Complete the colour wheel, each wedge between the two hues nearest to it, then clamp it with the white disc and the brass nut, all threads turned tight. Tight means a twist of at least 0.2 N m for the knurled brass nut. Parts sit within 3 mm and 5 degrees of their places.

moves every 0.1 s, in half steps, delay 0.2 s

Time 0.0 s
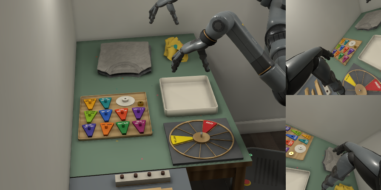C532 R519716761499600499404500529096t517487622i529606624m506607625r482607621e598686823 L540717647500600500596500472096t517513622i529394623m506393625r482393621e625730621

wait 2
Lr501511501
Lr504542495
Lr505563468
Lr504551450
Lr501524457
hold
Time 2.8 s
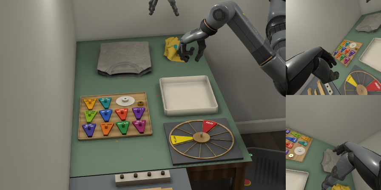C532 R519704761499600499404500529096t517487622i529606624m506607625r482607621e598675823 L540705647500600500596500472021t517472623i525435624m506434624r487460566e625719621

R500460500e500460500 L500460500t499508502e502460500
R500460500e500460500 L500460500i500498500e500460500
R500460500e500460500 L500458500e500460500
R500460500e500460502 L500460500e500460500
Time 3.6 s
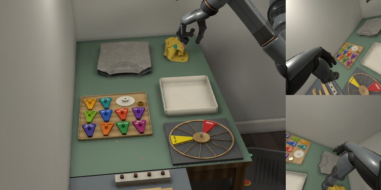C532 R519686761499600499404500529096t517487622i529606624m506607625r482607621e598657822 L540687647500600500596500472025t517474623i525433625m506432625r487460567e625701621

R500474502e500466504 L500474500e506468501
R500488500e500482502 L500488500e504484500
hold
hold
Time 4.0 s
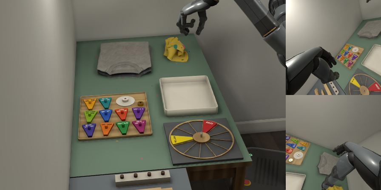C532 R519678761499600499404500529096t517487622i529606623m506607625r482607621e598648823 L540679647500600500596500472025t517474623i525433625m506432625r487460567e625693621

hold
hold
hold
B505500502
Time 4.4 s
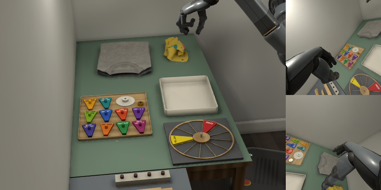C532 R519678760499600499404500529096t517487622i529606624m506607625r482607621e598648823 L540679647500600500596500472025t517474623i525433625m506432625r487460567e626692621

B518500506
L496500502 B533500512
B546501517
B554501519
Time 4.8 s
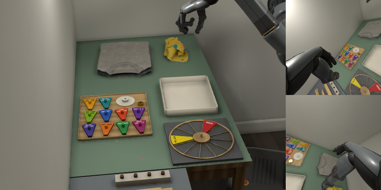C532 R517677760499600499404499528096t517487622i529606624m506607625r482607621e595648823 L538678647499600500596501473025t517474623i525433625m506432625r487460567e623692621

B557501519
B555501518
B547501517
B535501512
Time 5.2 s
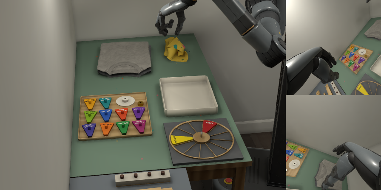C532 R490678758500600499403500523096t517487622i529606623m506607625r482607621e570648825 L519679646500600500598500478025t517474623i525433625m506432625r487460567e609692625

B520500506
hold
hold
hold
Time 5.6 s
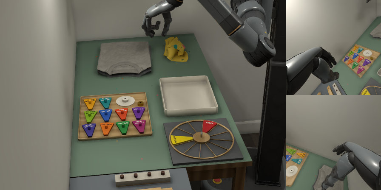C532 R477678756500600499402500519096t517487622i529606623m506607625r482607621e551647825 L509679645500600500598500481025t517474623i525433625m506432625r487460567e598692627

hold
hold
hold
hold
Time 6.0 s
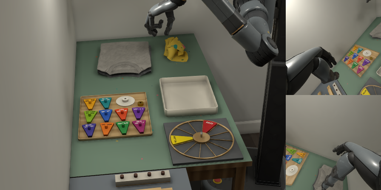C532 R480677756499600499402499519096t517487622i529606623m506607625r482607621e551647825 L512678645499600500598501481025t517474623i525433625m506432625r487460567e598692627

hold
hold
hold
L496502498
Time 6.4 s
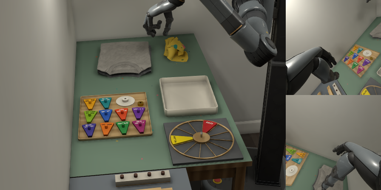C532 R479678756500600499402500519096t517487622i529606623m506607625r482607621e551648825 L510679645500600500598500481025t517474623i525433625m506432625r487460567e598692627

L489510489502500500500
L477522471505502505500e491526505
L463542451511502507500e478548512
L445570439513504508500e470564519
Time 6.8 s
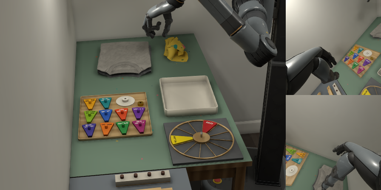C532 R479678756499600499402500519096t517487622i529606623m506607625r482607621e551647825 L510679644500600501598501481025t517474623i525433625m506432625r487460567e598692627

L425602439515508510500e463572526
L407636451513512508500e449580536
L394664477509516507500e436584549
L387678515503522504500e426580562
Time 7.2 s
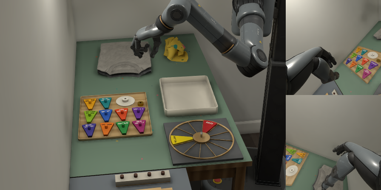C532 R479678756499600499402499519096t517487622i529606623m506607625r482607621e551647825 L496697631493599512597509477025t517474623i525433625m506432625r487460567e592705631

L385684555498528504500e419570571
L388674591492532503500e418558577
L402650613487534505500e424544578
L419624619483534504500e433532575
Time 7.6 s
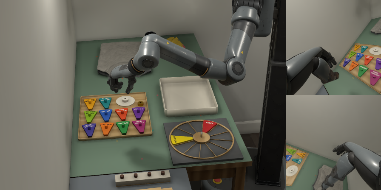C532 R479678756499600499402499519096t517487622i529606623m506607625r482607621e551647825 L475731634494598516592512463025t517474623i525433625m506432625r487460567e576721643

L439592608483530504500e446520562
L458560582487524505500e462512546
L478532550494514503500
L492512519498506502500
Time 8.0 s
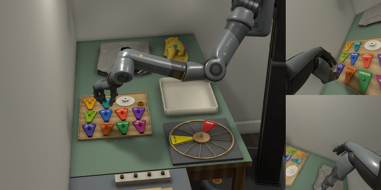C532 R479678756499600499402500519096t517487622i529606623m506607625r482607621e551647825 L457758658496600508580508441025t517474623i525433625m506432625r487460567e561727658

hold
hold
hold
L497518506500498500500
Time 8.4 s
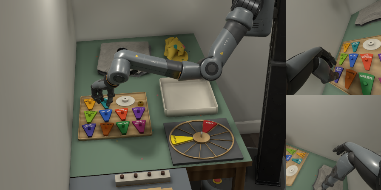C532 R479678756499600499402500519096t517487622i529606623m506607625r482607621e551648825 L453762664495600505576507435025t517474623i525433625m506432625r487460567e558728661

L490536515500496500500
L478544536500492500500
L461540556500486502500
L451526575500482502500
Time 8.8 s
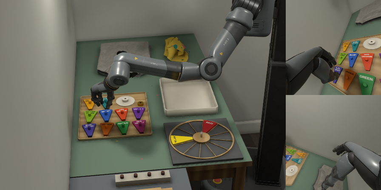C532 R479678756499600499402500519096t517487622i529606623m506607625r482607621e551648825 L453766665495600505577507436025t517474623i525433625m506432625r487460567e558729663

L443512586498480500500
L442500578498482500500
L447500560500486502500
L462506534500490502500
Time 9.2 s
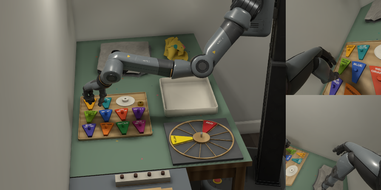C532 R479678756499600499402500519096t517487622i529606623m506607625r482607621e551647825 L441772682494600504585507447025t517474623i525433625m506432625r487460567e552730672

L480514514
hold
hold
hold
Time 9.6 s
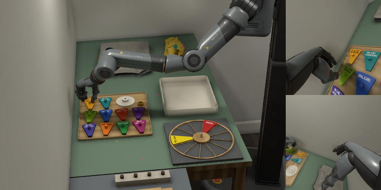C532 R479678756499600499402500519096t517487622i529606623m506607625r482607621e551647825 L434774688494600503588507452025t517474623i525433625m506432625r487460567e545727679

L500500502
hold
hold
L500526502
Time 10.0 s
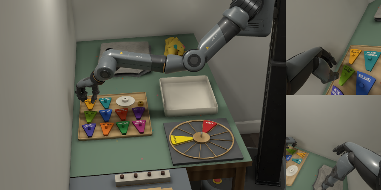C532 R479678756499600499402500519096t517487622i529606623m506607625r482607621e551648825 L434774688494600503588507452025t517474623i525433625m506432625r487460567e545727679

L498554504
L497566506
L495560505
L498548504
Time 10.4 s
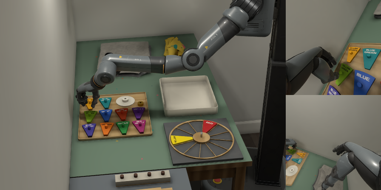C532 R479678756499600499402500519096t517487622i529606623m506607625r482607621e551648825 L434782689494600503588507452025t517474623i525433625m506432625r487460567e545726681

L500532502t500497500i500502500m500504500
L502520498t500495500i500505500m500506500
L500512498
L500506500t500496500i500505500m500506499
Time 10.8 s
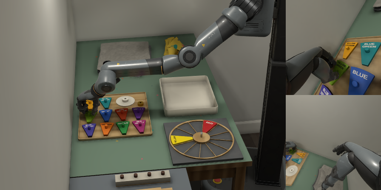C532 R479678756499600499402500519096t517487622i529606623m506607625r482607621e551648825 L433791690494600503588507452022t517472623i525434625m506434625r487460567e542725684

L500502500t500497500i500505500m500506499
Lt500496500i500505500m500505500
Lt500496500i500505500m500504500
Lt500496500i500505500m500505500
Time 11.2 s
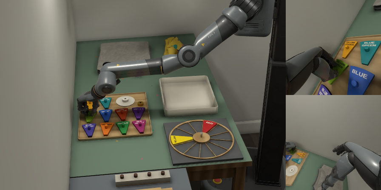C532 R479678756499600499402500519096t517487622i529606623m506607625r482607621e551648825 L433792689494600503588507452010t517468623i525440625m506442624r487460567e541724685

Lt500501500i500502500m500503500
Lt501495499i500503499m500502499r500500499
Lt501488496i500505497m500504497r500500497
L500498500t502483494i499507497m500505496
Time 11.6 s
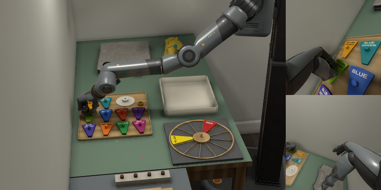C532 R479678756499600499402500519096t517487622i529606623m506607625r482607621e551648825 L433792689494600503588507452006t517467624i524443625m506445625r487460567e541724685

L500476500r500500497
L502452498500498500500i499508497m500506497r500500497
L520440480500486500500t501487496i499509497r500500497
L541438461500472500500r500500497
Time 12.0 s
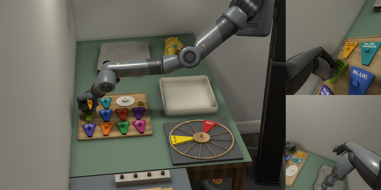C532 R479678756500600499402500519096t517487622i529606623m506607625r482607621e551648825 L433789689494600503588507452003t517463623i524443625m506445624r487459563e542725684

L554450438502456500500
L556464422502446500500t501486495r500499497
L557478414500442500500
L555486414500442500500e559534499
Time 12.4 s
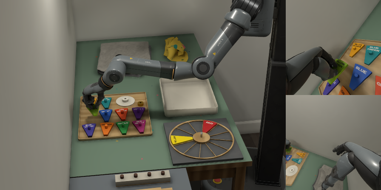C532 R479678756500600499402500519096t517487622i529606623m506607625r482607621e551648825 L440778682493600502595507470003t517464623i524443625m506445624r487459560e554734677

L558492416500442500500r500499498
L566496419500442500500
L574498422500440500500
L581500425500440498500
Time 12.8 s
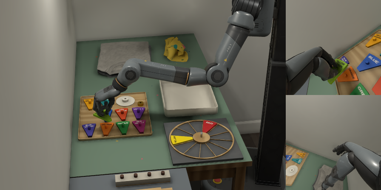C532 R479678756500600499402500519096t517487622i529606623m506607625r482607621e551647825 L454775661492600499598508517003t517464623i524443625m506445624r487458557e568742675

L587502430498442498500
L594502435498442500500
L600502441500440500500
L603500446500440498500
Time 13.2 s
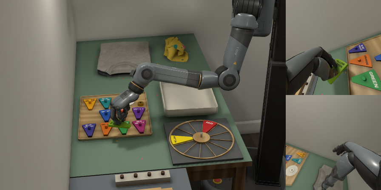C532 R479678756500600499402500519096t517487622i529606623m506607625r482607621e551647825 L472774645494600496582508557003t517464623i524443625m506445624r486458556e580747678

L608502452500442498500e556512507
L609502461500442498500e561506493
L613502467500442498500e562500487
L614502475500440498500e565496482
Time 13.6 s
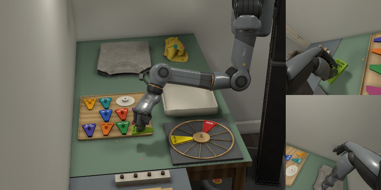C532 R479678756500600499402500519096t517487622i529606623m506607625r482607621e551647825 L491774636495600494555507583003t517464623i524443625m506445624r486458556e592751682

L615504483500440498500e559496493
L612504489500444498500e556496501
L597506497500450498500e548494500
L576510501500460498500e541492493
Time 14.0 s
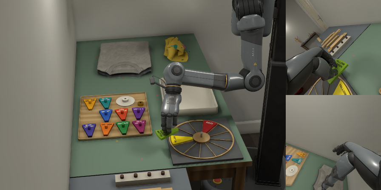C532 R479678756500600499402500519096t517487622i529606623m506607625r482607621e551647825 L516774630498600493515507599003t517464623i524443625m506445624r486458556e606751680

L544524503500476498500e527494495
L516534502
L502524500
hold
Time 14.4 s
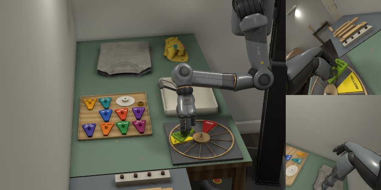C532 R479678756499600499402500519096t517487622i529606623m506607625r482607621e551647825 L532778630500600492486508599003t517464623i524443625m506445624r486458556e615749679

hold
hold
L504508500500502500500e511496493
L506516501502504502500e520492488
L508518501502506502500
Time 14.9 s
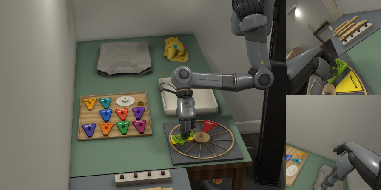C532 R479678756499600499402500519096t517487622i529606623m506607625r482607621e551647825 L532780630501600492486508599003t517464623i524443625m506445624r486458556e615749680

L508518501500506502500
L506526501500504502500e519492490
L504530500500504502500e516492488
L502520500
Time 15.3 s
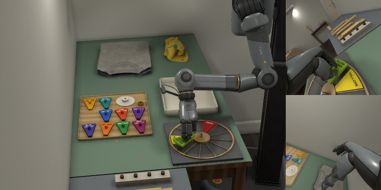C532 R479678756499600499402500519096t517487622i529606623m506607625r482607621e551647825 L534783630500600493489507599003t517464623i524443625m506445624r486458556e619748678

L500506500
hold
hold
hold
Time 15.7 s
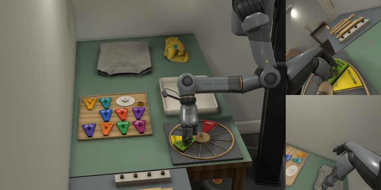C532 R479678756499600499402500519096t517487622i529606623m506607625r482607621e551647825 L534788630499600493491507599003t517464623i524443625m506445624r486458556e621747677

L500502498m500505498r500499500
L500506498500498500500
L500508498
L500510500
L502512500
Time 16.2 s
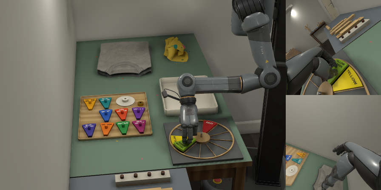C532 R479678756499600499402500519096t517487622i529606623m506607625r482607621e551647825 L534788629499600493491507599003t517464623i524443625m506445624r486457556e621747677

L502512500
hold
L500502502
hold
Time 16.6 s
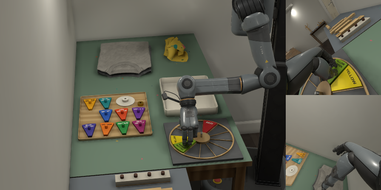C532 R479678756499600499402500519096t517487622i529606623m506607625r482607621e551647825 L534791629499600493490507599003t517464623i524443625m506445624r486457556e621747677

hold
L500500500t501490497i499507498m500504499
Lt500497499i500502499m500502499
Lt500501500i500499500m500499500
L500500500t500501500i500499500
Lt500501500i500498500m500498500
Lt500502500i500498500m500497500
Lt500505500i501494500m500493500r500501502
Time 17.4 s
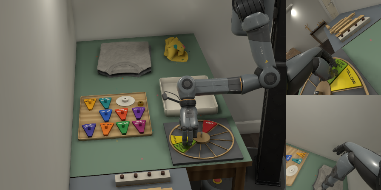C532 R479678756499600499402500519096t517487622i529606623m506607625r482607621e551647825 L534791629499600493490507599006t517465623i525442625m506444624r486457556e621747677

Lt500506500m500492500r500501505
Lt500507500i500497500m500495500r500501505
Lt500502500m500499500r500501505
L500496500t500503501i500497500m500498501r500501505
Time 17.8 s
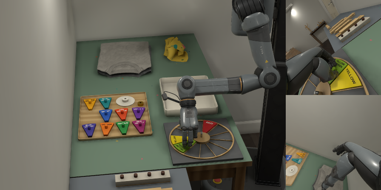C532 R479678756499600499402500519096t517487622i529606623m506607625r482607621e551647825 L534791629499600493490507599018t517470623i525436625m506436624r487458560e621747677

L500476500t500504501i500496500m500497500r500501504
L494456499500502500500m500497500r500501503
L466446498500514500500t500501500
L434446496498528500500e462496461
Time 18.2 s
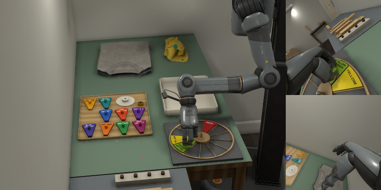C532 R479678756499600499402500519096t517487622i529606623m506607625r482607621e551647825 L534789629499600493490507599023t517473624i525434625m506434625r487459565e621747677

L407456499498540498500e447492451
L387468503500546498500e435490452
L380480508500550498500e429490457
L379486516500550500500e430488463
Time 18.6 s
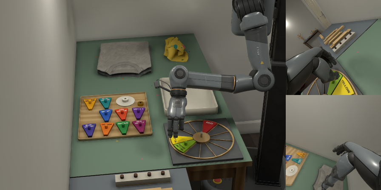C532 R479678756499600499402500519096t517487622i529606623m506607625r482607621e551647825 L518777629498600492513508599025t517474624i525432625m506433624r487460566e614747670

L380492524500550500500e429484471
L382496530500552500500e428482477
L381500536500552500500e427482483
L384502543500550502500e427480489
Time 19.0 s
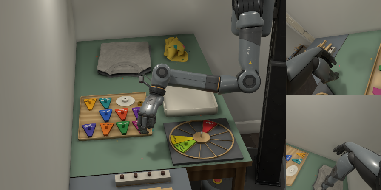C532 R479677756499600499402500519096t517487622i529606623m506607625r482607621e551647825 L493775633497600494548507587025t517474624i525432625m506433625r487460566e598744662

L385502549500552502500
L389502555502552502500
L394504562502552502500
L397508568502552502500
